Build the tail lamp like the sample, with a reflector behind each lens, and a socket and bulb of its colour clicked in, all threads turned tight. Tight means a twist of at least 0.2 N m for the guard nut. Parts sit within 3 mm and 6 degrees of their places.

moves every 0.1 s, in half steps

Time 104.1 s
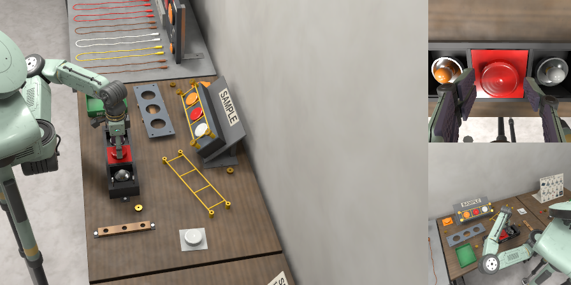C544 R436831579500600500523500403067e360787625

R500438500
R500460500
hold
hold
hold
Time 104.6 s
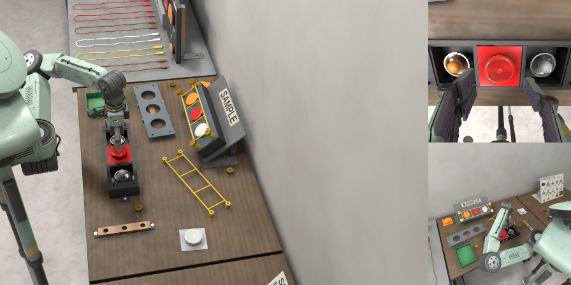C544 R436822579500600500523500403067e360783624

hold
hold
B501503500
B503508500
B505514500
B508520500
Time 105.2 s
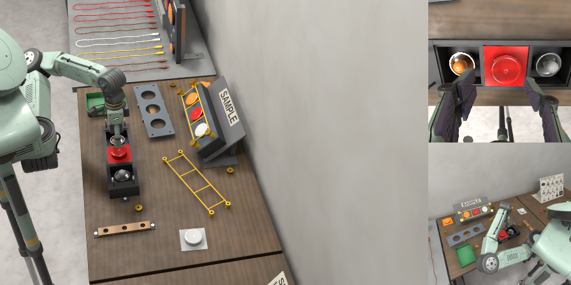C544 R435822583500600500523500403067e359783627

B510525500
B512530500
B513534501
B514538501
B515540500
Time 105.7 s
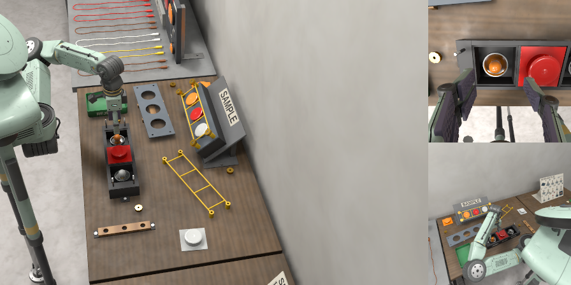C544 R430822602500600500523500403067e355783644

B516542500
B516542500
B516543500
B517543500
B516542501
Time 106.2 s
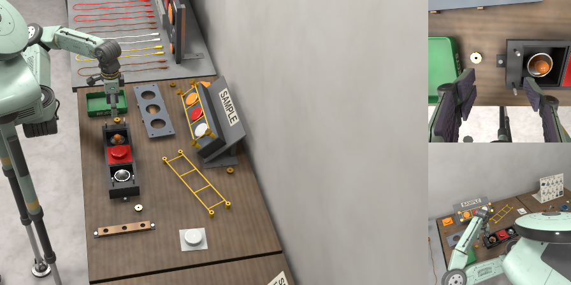C544 R425822625500600500523500403067e350783668

B515540501
B514536500
B513533500
B511528500
B509523500
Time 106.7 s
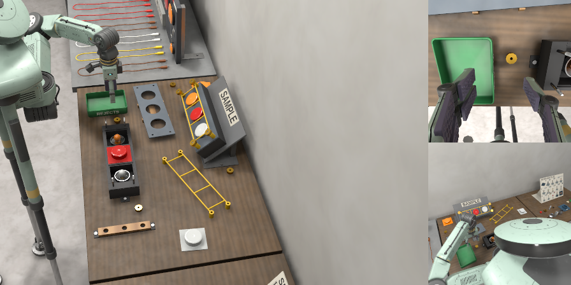C544 R421823644500600500523500403067e346783687

B507518500
B505512500
B502506500
hold
hold
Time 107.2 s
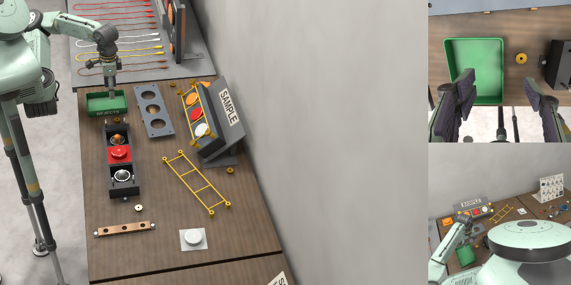C544 R420822648500600500523500403067e344783693

hold
hold
R520486511
R545472524500500500510
R574474539
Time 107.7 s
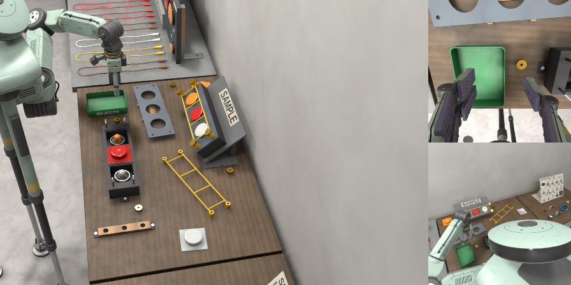C544 R426819651500600500523500403069e348781693

R590486546e566486503
R600496552e574488501
R602500554e576494501
R602502554e576500499
R600502554e576500495
